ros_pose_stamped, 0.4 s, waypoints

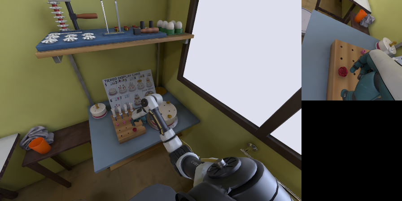R 495 -222 101, 0 0 -100, 51 86 0, 26, tips 16 18 124, 15 75 126, 7 43 74, -10 40 66, -22 39 59. Base. Head -32 40. Camera 65 -48 699, 65 -40 -65, -53 -85 0
pose: {position: {x: 0.4954, y: -0.2223, z: 0.1007}, orientation: {x: -0.264, y: -0.965, z: 0.001, w: 0.000}}
gripper: {position: 0.0265}
thumb: {thumb_x: 0.0155, thumb_y: 0.0176, thumb_z: 0.1244}
index: {index_x: 0.0149, index_y: 0.0751, index_z: 0.1258}
middle: {middle_x: 0.0066, middle_y: 0.0432, middle_z: 0.0739}
ring: {ring_x: -0.0098, ring_y: 0.0399, ring_z: 0.0658}
little: {little_x: -0.0215, little_y: 0.0387, little_z: 0.0594}
base: {forward: 0.0000, left: 0.0000, turn_left: 0.000}
head: {pan: -0.558, tilt: 0.700}

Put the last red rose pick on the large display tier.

pose: {position: {x: 0.5031, y: -0.1929, z: 0.0870}, orientation: {x: -0.213, y: -0.977, z: 0.001, w: 0.001}}
gripper: {position: 0.0262}
thumb: {thumb_x: 0.0156, thumb_y: 0.0172, thumb_z: 0.1244}
index: {index_x: 0.0148, index_y: 0.0750, index_z: 0.1258}
middle: {middle_x: 0.0066, middle_y: 0.0432, middle_z: 0.0740}
ring: {ring_x: -0.0098, ring_y: 0.0399, ring_z: 0.0657}
little: {little_x: -0.0211, little_y: 0.0392, little_z: 0.0591}
